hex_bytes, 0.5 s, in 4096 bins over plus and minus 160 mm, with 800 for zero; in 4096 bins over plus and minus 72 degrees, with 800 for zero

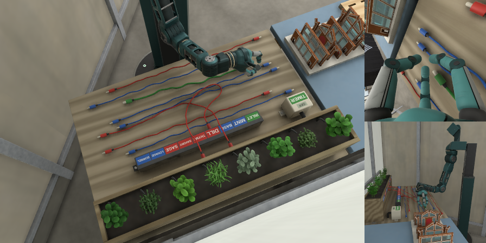R 268 1002 653, 66 70 26, -65 71 -26, 19, tips 0 -18 153, 15 9 152, -15 9 152. Base. Camera 1057, -4 93 37, 100 4 0

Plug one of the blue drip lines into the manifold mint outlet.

81177DA6180C7D77E0E03800800800800800800800800800800800800
